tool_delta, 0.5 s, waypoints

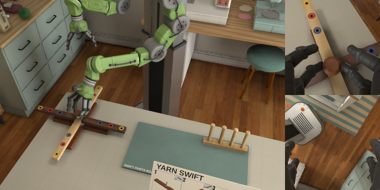R -344 926 1312, -1 100 -6, -99 -2 -17, 126, tips 18 -74 147, 18 74 147, -18 74 147, -18 -74 147. L -328 1032 913, -43 75 -49, -75 0 66, 49, tips 19 33 146, 18 -33 146, -18 -22 148, -18 21 148. Base. Camera 1991, -1 71 71, 100 1 0

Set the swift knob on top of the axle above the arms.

R500500500 L492500506500500500501t500500500i500500500m500515495r500485495
